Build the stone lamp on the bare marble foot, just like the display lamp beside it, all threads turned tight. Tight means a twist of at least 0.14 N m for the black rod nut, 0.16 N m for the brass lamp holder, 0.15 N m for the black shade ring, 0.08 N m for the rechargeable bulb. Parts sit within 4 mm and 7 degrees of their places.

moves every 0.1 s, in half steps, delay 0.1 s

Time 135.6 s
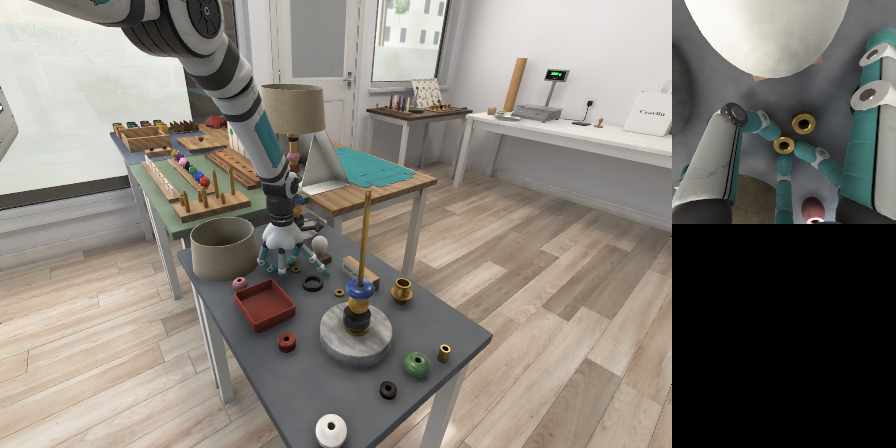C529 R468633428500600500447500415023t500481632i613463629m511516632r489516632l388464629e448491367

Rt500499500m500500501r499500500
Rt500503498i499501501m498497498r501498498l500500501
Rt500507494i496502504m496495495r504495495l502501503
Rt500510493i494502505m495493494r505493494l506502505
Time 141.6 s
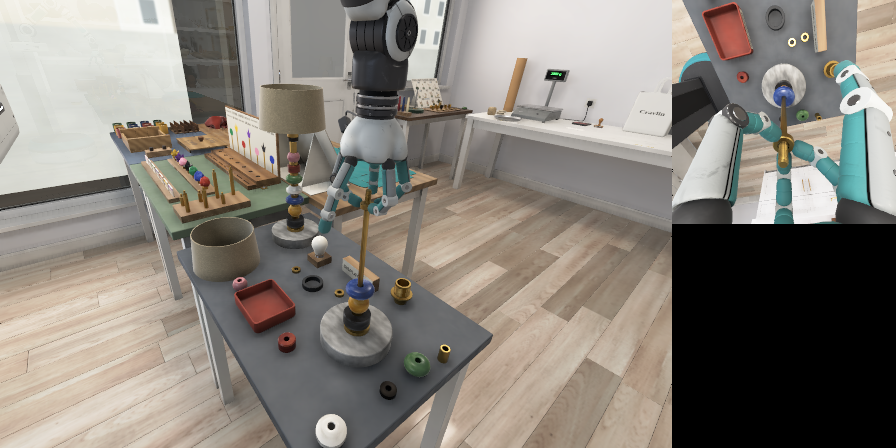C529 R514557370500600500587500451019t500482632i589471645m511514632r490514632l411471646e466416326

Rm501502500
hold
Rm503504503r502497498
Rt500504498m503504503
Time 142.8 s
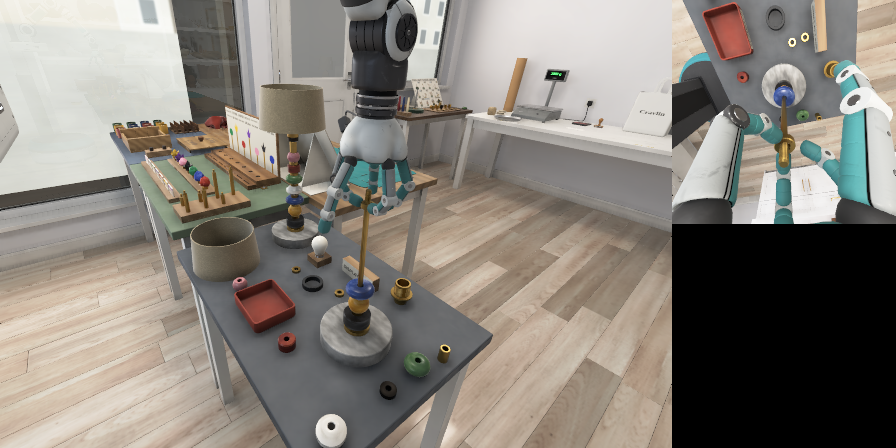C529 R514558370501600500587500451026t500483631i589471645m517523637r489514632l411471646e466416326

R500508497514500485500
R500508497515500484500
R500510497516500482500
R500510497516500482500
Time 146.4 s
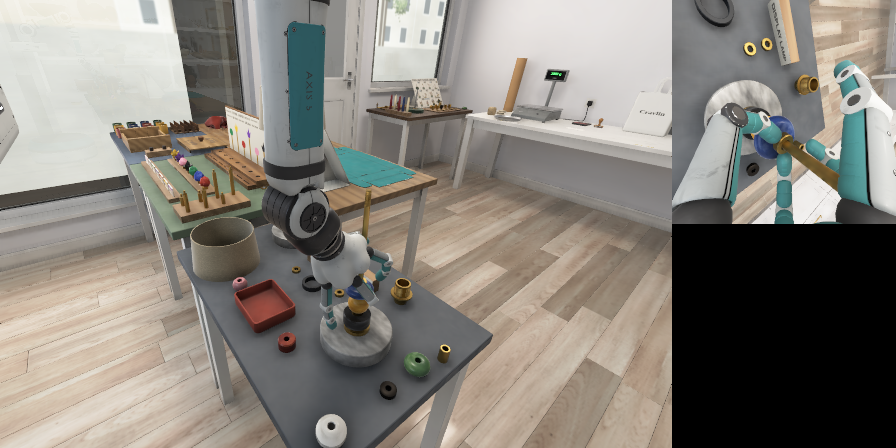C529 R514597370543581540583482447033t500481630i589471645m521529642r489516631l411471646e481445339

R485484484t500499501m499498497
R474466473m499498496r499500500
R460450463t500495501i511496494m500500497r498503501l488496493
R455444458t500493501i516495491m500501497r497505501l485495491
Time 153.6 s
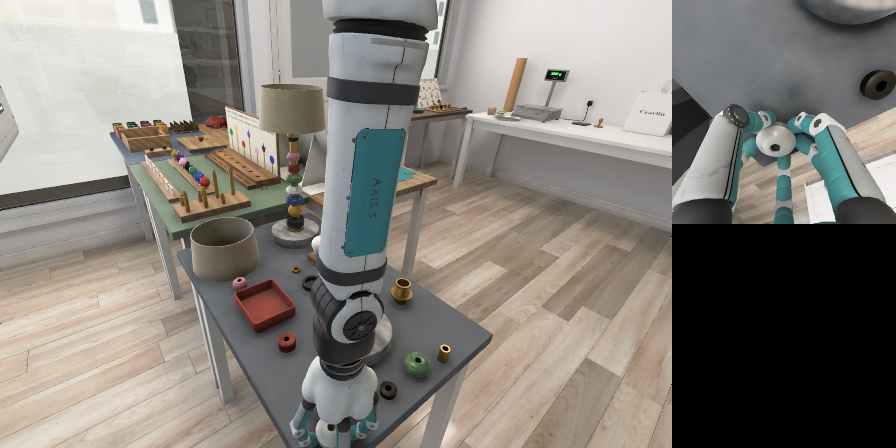C529 R504628321500600500567500426038t500470647i519494647m512518648r482525649l463488648e500464319

R500466500t500503500i501498500m501497498r504494496l501501497
R500438506501498499500m500496497r505493495
R498416511500496500500t500507498i499499499m499495496r507489494l502501497
R497398527500492500500t500511496i498501498m497495496r507487493l503502498
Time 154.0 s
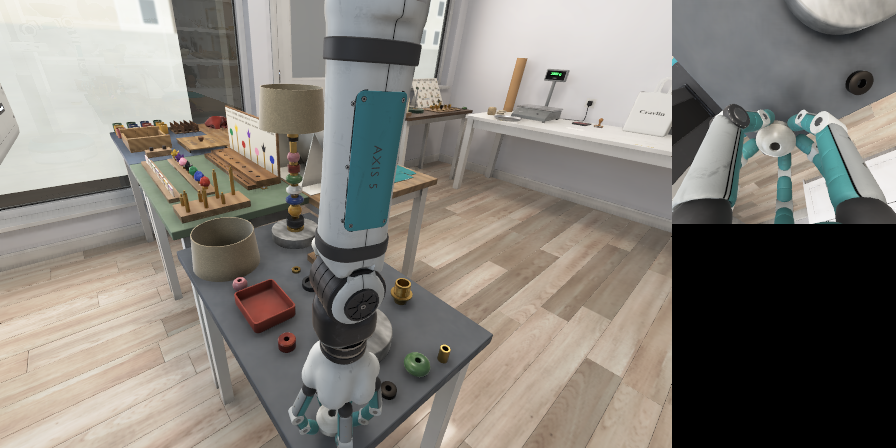C529 R504619322500600500568500427039t500468648i521492647m514517646r484524647l462488646e498457319

R496388540500488500500t500514494i496502498m496495497r507485493l504502500
R494384544500486500500
R496384545499488501500
R496384545499488501500t500505498i498502500m497500502r501496501l501500502
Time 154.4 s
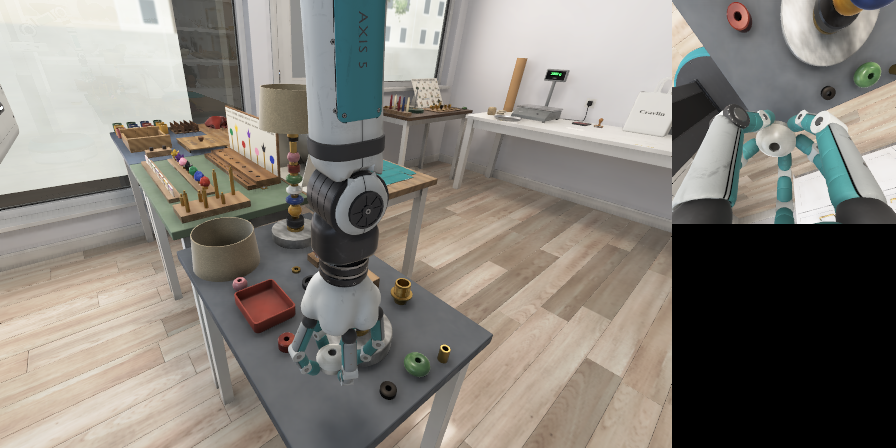C529 R503591332500600500575500433038t500469648i520493646m513516646r484524646l463488646e484429321

R496384545501488501500t500507497i497502501m495499502r501493501l501500502
R497384544501488501500t500509496i496503500m494498501r503490499l502500502
R499386545500488500500t500511495m495496499r506486496l504501500
R506388552500488500500t500512495i496501498m497493497r508485493l505502499
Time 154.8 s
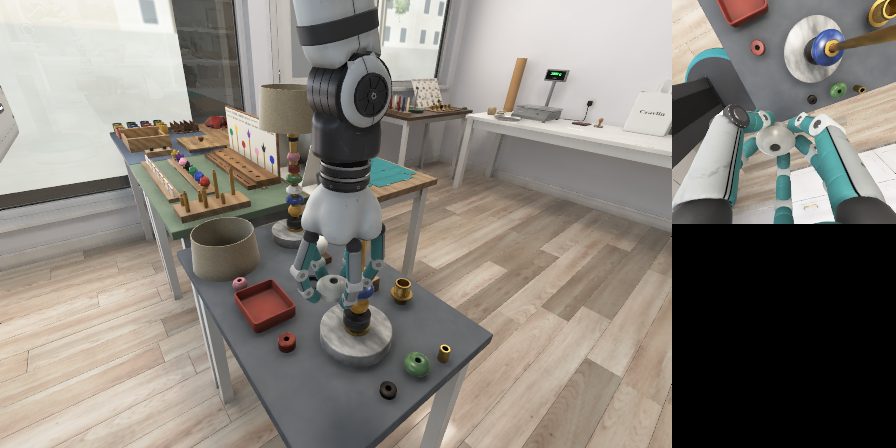C529 R503569341500600500580500440039t500470647i519495648m511519649r481525650l462487648e471415318

R512392558499490501500t500512495i497499498m500493496r509486493l506503496
R522400567500490503500
R529408571501490501500
R535420574500490500500
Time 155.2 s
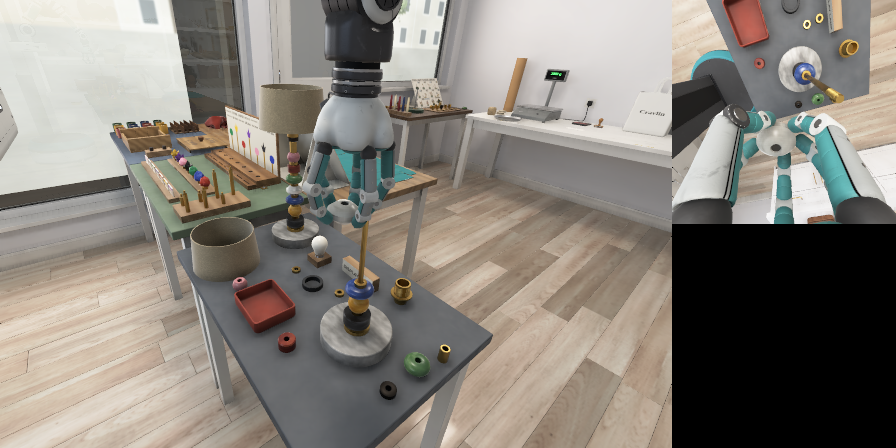C529 R506546355500600500585500447038t500470647i519495647m513517648r482525649l463488646e458405314

R536432569500492500500
R532454554
R522470535500498500500
R510484515
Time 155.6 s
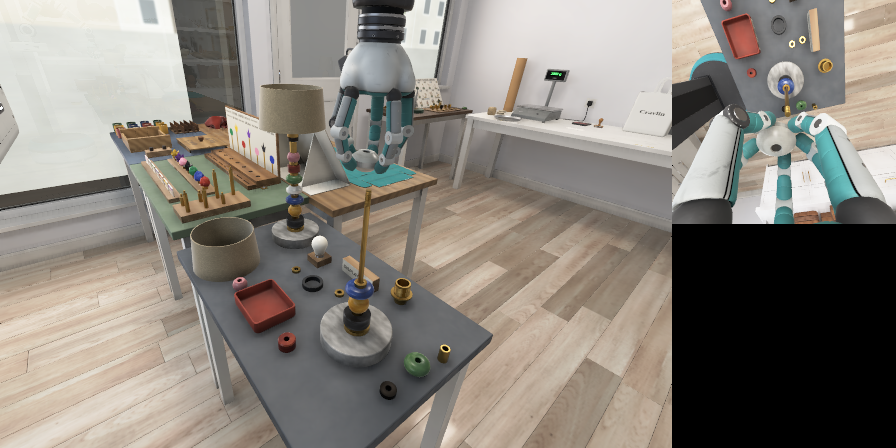C529 R514533370500600499587500451038t500470647i520495647m514516647r482525649l463488646e457405317

hold
R500498497503500500500
hold
hold
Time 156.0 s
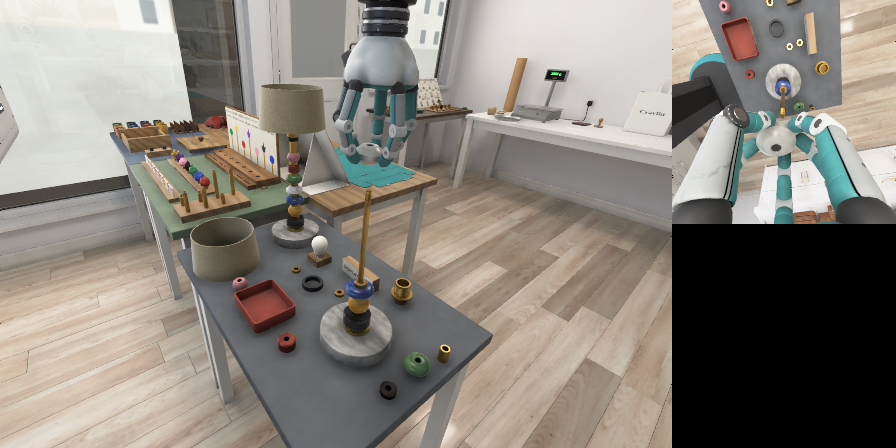C529 R514533371500600500587500451038t500470647i520495647m514516647r482525649l463488646e457405317

hold
hold
R500498494
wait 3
R504522501
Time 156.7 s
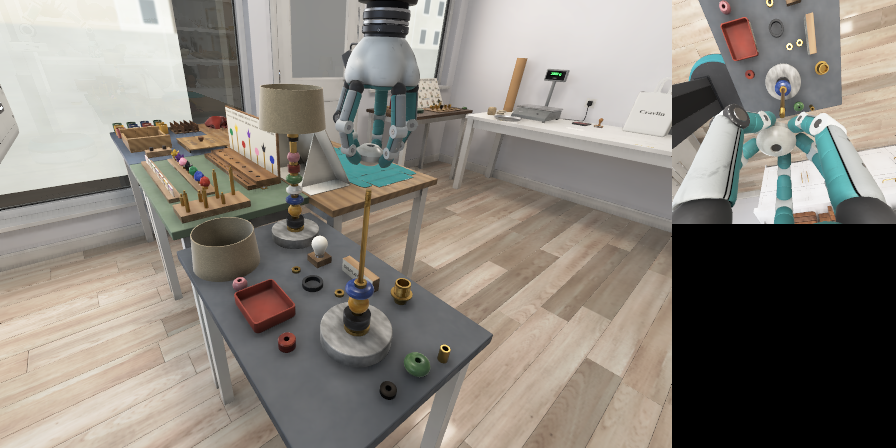C529 R514533370500600500587500451038t500470647i520495647m514516647r482525649l463488646e457405317

R506544505
R504550504
R503540500
R500528497
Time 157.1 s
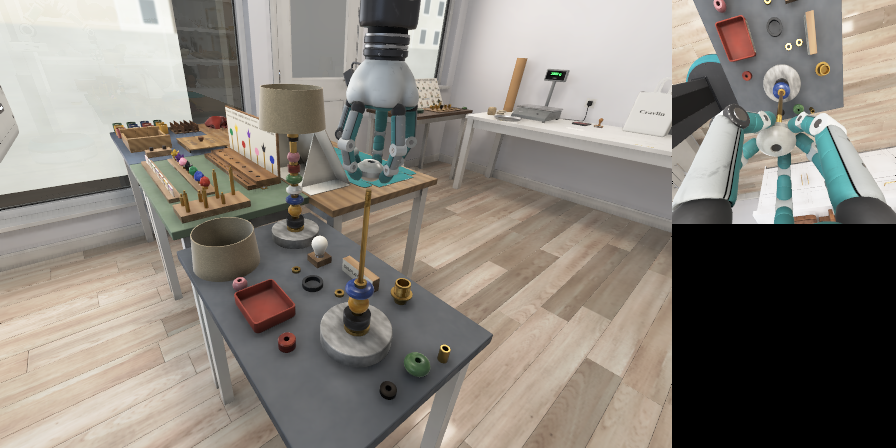C529 R516542372500600500587500451038t500470647i520495647m514516647r482525649l463488646e461410321

R498518496
R498510496
hold
hold
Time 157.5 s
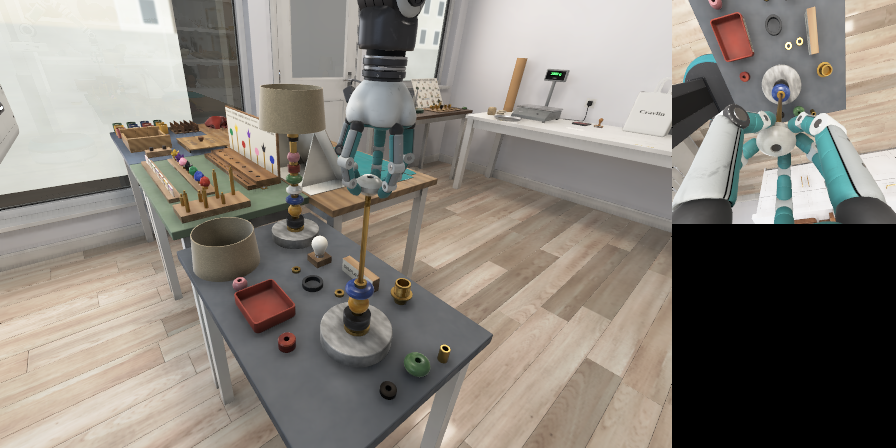C529 R516546372500600500587500451038t500470647i520495647m514516647r482525649l463488646e462411322

hold
hold
R500510497
R500524497
R499528499
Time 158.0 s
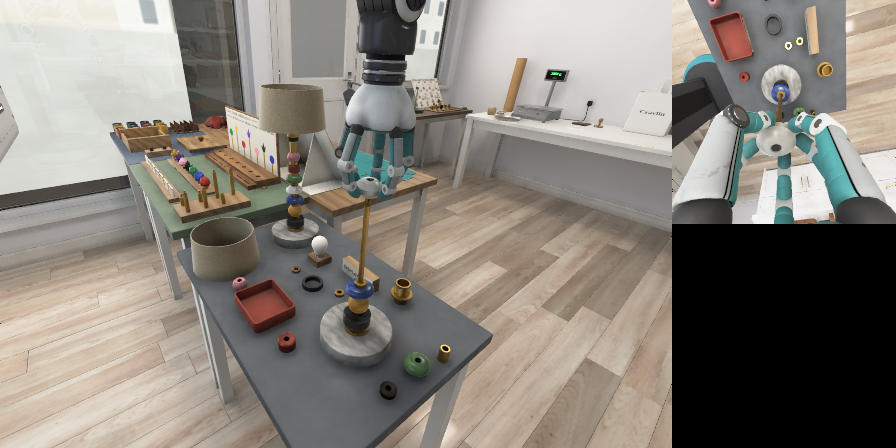C529 R516548372500600500587500451038t500470647i520495647m514516647r482525649l463488646e463411323

R499524499
R500514497
hold
hold
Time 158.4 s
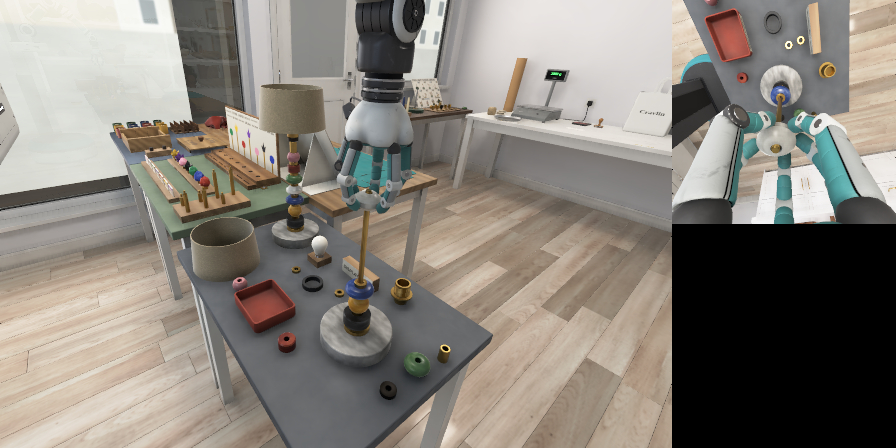C529 R516552372500600500587500451038t500471647i519495647m514516647r482525649l463488646e465414325

hold
Rt500502500i508497499m505507499r503495496l486496500
Rt500503500r502495496
Rt500504500i508498499m505507499r503493496l485495500
Rt500507498i510497501m506508501r504490495l491497500
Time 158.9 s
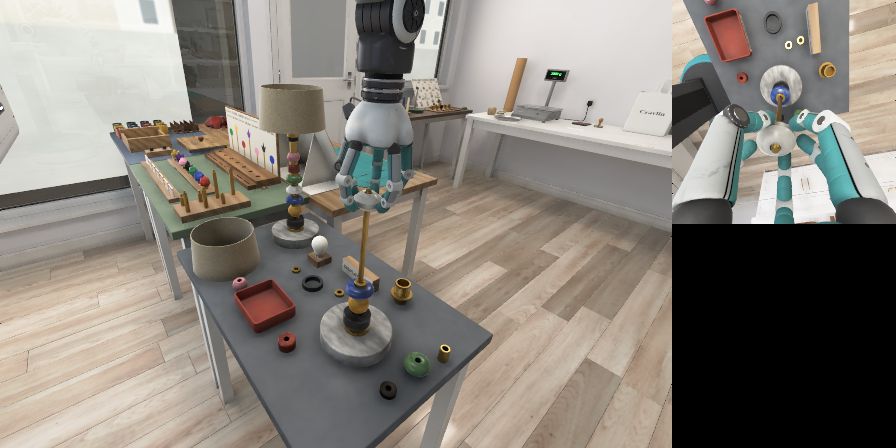C529 R516552372500600500587500451043t500469648i525492646m517521646r482525648l452485646e465414325

Rt500509496i506498501m504505501r506486493l498499500
Rt500510495i503499501r508484493
hold
hold
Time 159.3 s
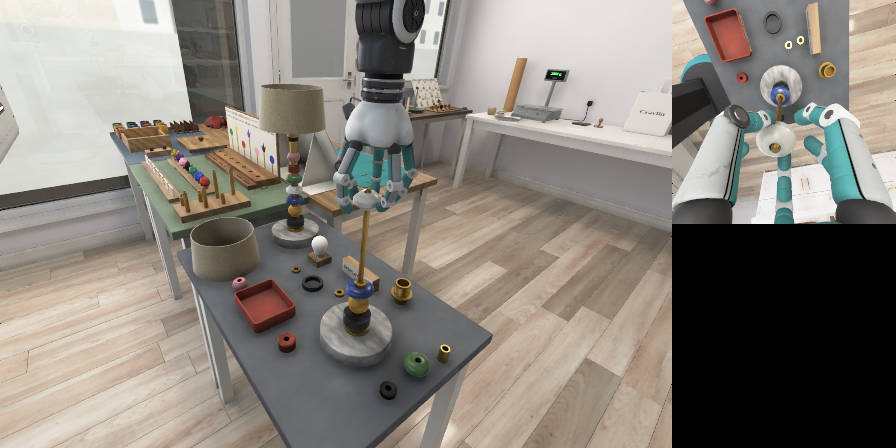C529 R516552372500600500587500451047t500470647i532491647m521526647r483524647l447483646e465414325

hold
R498502496504500496500
R498506496510500490500
R497508494514500485500
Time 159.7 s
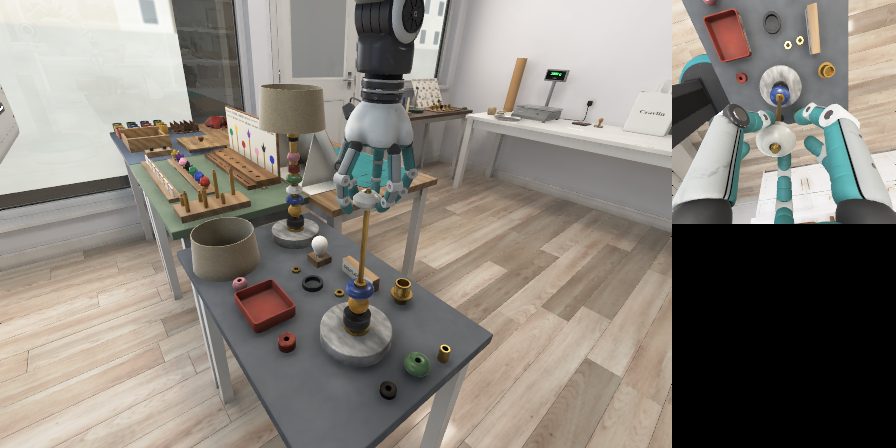C529 R516553372501600501587500451047t500469647i532491647m522527647r483524647l448483646e465414324

R497506494516500482500
R496506496516500482500
R496508496516500482500
R497510494516500482500t500503499m499499500r502496499l501500500
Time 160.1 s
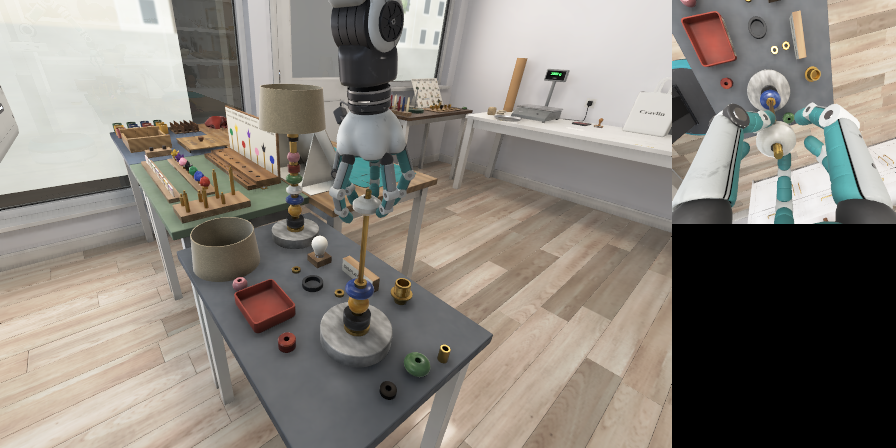C529 R515555372513598512587495451047t500470647i532491647m522527647r483524647l448483646e462411322

R497510494516500482500t500504500r503493499
R497510494516500482500t500506499r504491498
R497508494516500482500t500508498m500500501r506487496
R497508494518500481500t500510496r508485494
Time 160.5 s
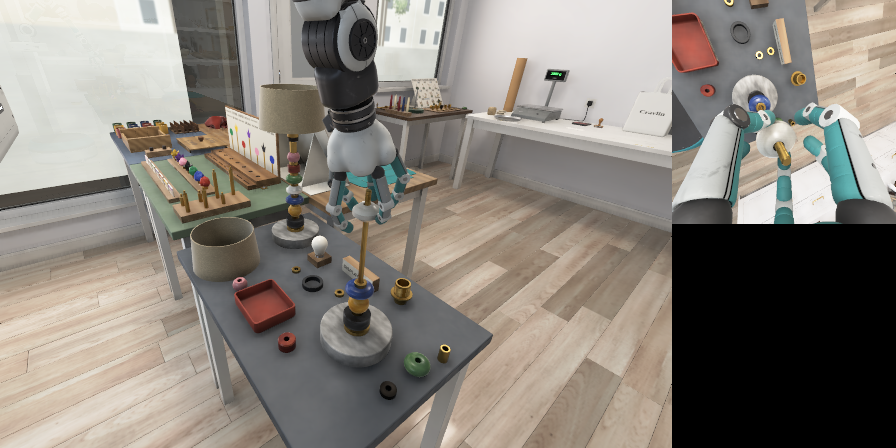C529 R515557371526594524586489450047t500469648i532491647m521526647r482525648l448483646e462410321

R496510496518500481500t500512494r509484492
R496510496516500482500
R497514494515500484500
R498532496512500487500
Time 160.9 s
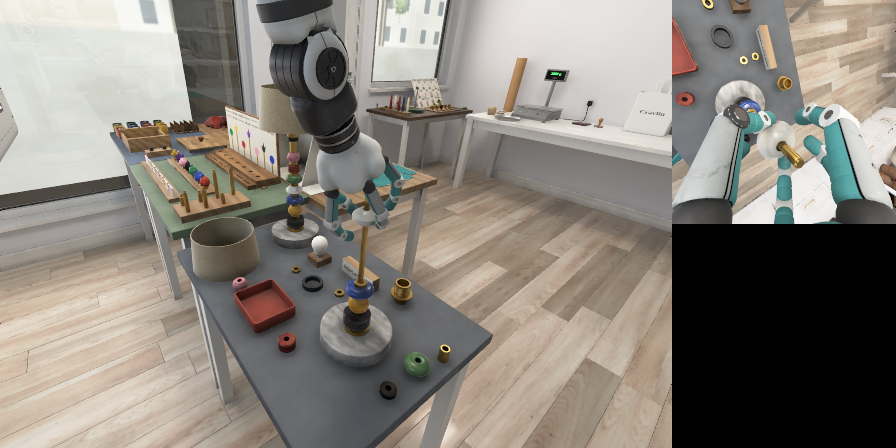C529 R515559371538586535584484448046t500470647i532491647m521526648r483525648l448483646e462411323

R498552496510500490500t500502500r502494497
R498566496t500503500r502492496
R498572496t500505499r502491495
R498574496t500508498r503488495
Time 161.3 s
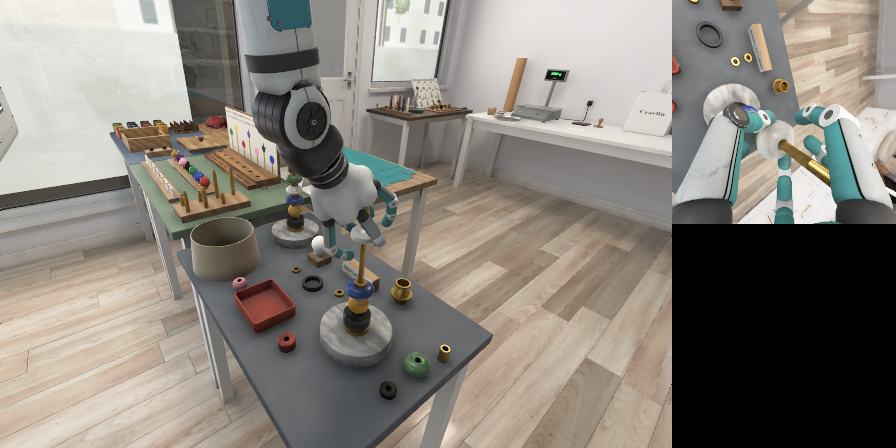C529 R515569371544580541583481447047t500469648i532491647m521526648r483524648l448483646e469420329

R497572497t500510497r505486494
R499558499t500512495r507485493
R500542497
R498530496
